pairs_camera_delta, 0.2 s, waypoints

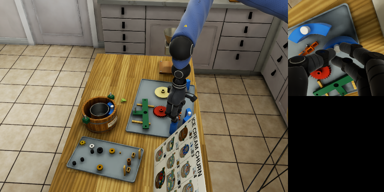R 146 90 1172, 0 74 67, -59 54 -60, 0, tips 0 -12 175, 15 16 178, -15 0 173. Base. Camera 947, 1 -74 -67

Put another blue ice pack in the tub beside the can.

position x=-6 y=-11 z=-11 rotation rx=+0.0 ry=+0.4 rz=+0.3 thumb thumb_x=+0 thumb_y=+17 thumb_z=-8 index index_x=+0 index_y=-18 index_z=-7 middle middle_x=+0 middle_y=-5 middle_z=-3
